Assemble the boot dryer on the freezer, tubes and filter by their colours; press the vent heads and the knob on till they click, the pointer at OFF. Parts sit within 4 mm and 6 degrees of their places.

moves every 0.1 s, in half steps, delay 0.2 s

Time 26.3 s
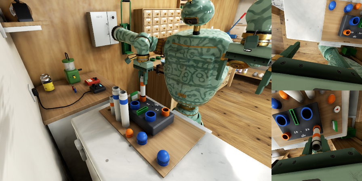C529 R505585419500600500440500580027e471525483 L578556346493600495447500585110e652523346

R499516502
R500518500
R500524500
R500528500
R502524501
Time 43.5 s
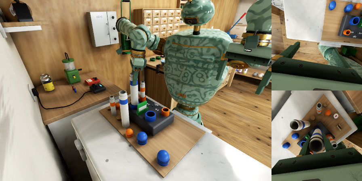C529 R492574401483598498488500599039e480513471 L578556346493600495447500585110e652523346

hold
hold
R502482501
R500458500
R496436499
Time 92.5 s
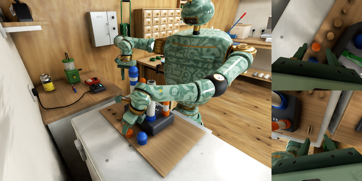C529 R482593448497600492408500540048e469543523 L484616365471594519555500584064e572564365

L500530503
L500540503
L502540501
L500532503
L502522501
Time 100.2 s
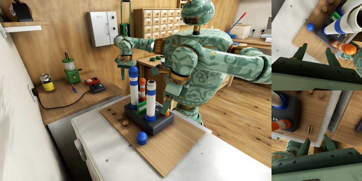C529 R482593448497600492408500540048e469543523 L523585355481598509541499591064e605543342

L451548488495462486500
L444548500495464486500
L441548510498464486500
L442558523500466487500
L448568528499470489500
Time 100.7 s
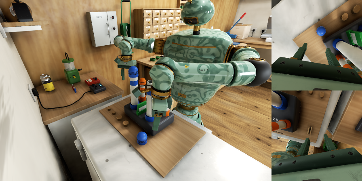C529 R482593448496600492408500540048e469543523 L511597350492600501508499600064e587545351

L464564523498482493500
L483550512
L495528506
L500510503
hold
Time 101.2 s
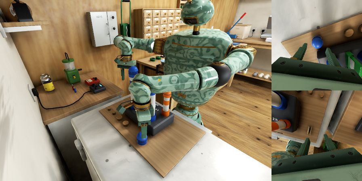C529 R482593448497600492408500540048e469543523 L500613355501600500488500599064e571553365

hold
L500520500
L500540500
L499554502
L499554502
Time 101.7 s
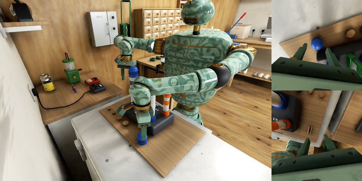C529 R482593448497600492408500540048e469543523 L500615355500600500488500599064e571554365

L502544501
L501530498
L500516500
hold
hold
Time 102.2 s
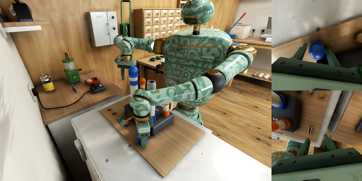C529 R482593448497600492408500540048e469543523 L500628355500600500488500599064e570561367

L502498501500500500460
L502498501500500500460
L500498500500500500460
L501498498500500500490
L502494501500500500490
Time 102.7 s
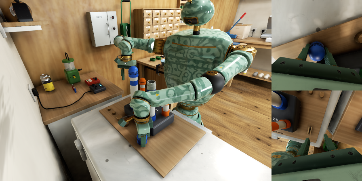C529 R482593448497600492408500540048e469543523 L499628355500600500488500599047e570562367

L502464501500500500490
L502430501
L502402501502502501500
L503390502500508500500e505436491
L503386502500520500500
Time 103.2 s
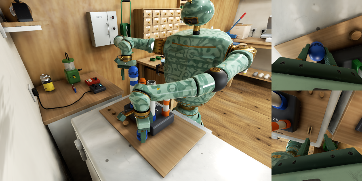C529 R482593448497600492408500540048e469543523 L499619355500600500488500599047e571558366

L502388504500530500500
L504394505500536500500
L505400506500538500500
L505404506500540500500
L507406508500540500500
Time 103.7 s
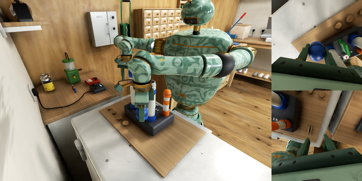C529 R482593448497600492408500540048e469543523 L500592356500600500508500600047e572543365

L509404515500540500500
L514404518500538500500
L524414531498534499500
L532430547498528499500
L543458566500516500500e542464469
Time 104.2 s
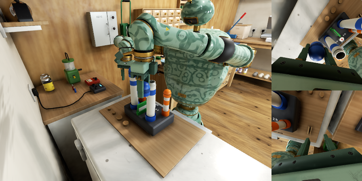C529 R482593448497600492408500540048e469543523 L502564359500600500546500589047e571530370

L548484578e548468464
L538510565e532490472
L521526544e513506483
L508524522
L504510508
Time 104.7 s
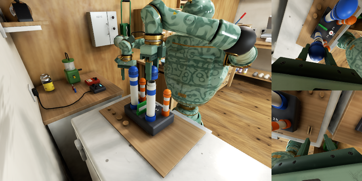C529 R482593448497600492408500540048e469542523 L512558375499600499555501584047e580522363

hold
hold
L497504498
L494510495
L495510496
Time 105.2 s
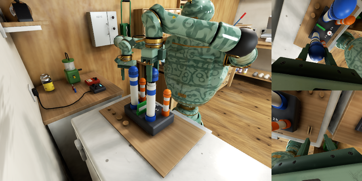C529 R482593448497600492408500540048e469543523 L512560377500600500554500584047e581523362

L498510499
L502510501
L502512501
L502512501
L500516500
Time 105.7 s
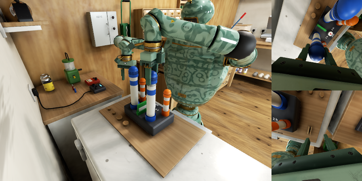C529 R482593448497600492408500540048e469543523 L511564376500600500555500584047e580525362

L501520498
L501524498
L500530500
L500534500
hold
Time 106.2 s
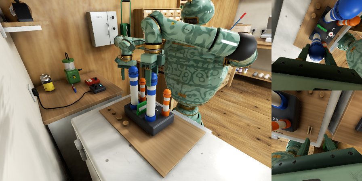C529 R482593448497600492408500540048e469543523 L511566376499600500554501584047e581527361

hold
L500516497
L500506497
L500504500
hold
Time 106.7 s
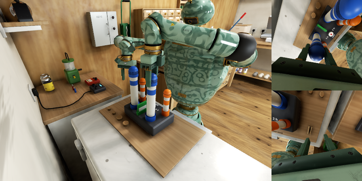C529 R482593448497600492408500540048e469543523 L511566376499600500554500584047e581527361

hold
hold
L500502500500500500517
hold
hold
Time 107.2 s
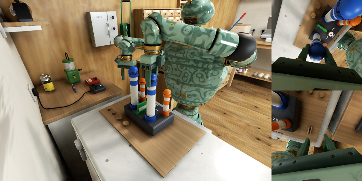C529 R482593448497600492408500540048e469543523 L511566376500600500554500584052e581527361

L503500500
L503496500
L502472501
L502448501
L507442498
L516450489
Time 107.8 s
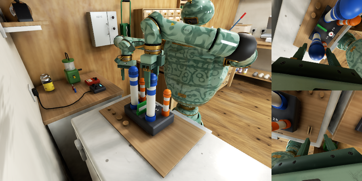C529 R482593448497600492408500540048e469543523 L511564376500600500554500584064e581526361

L539468469502490501500
L562484452502480504500
L574500443504472505500
L577508443504466508500
L573516438504464508500
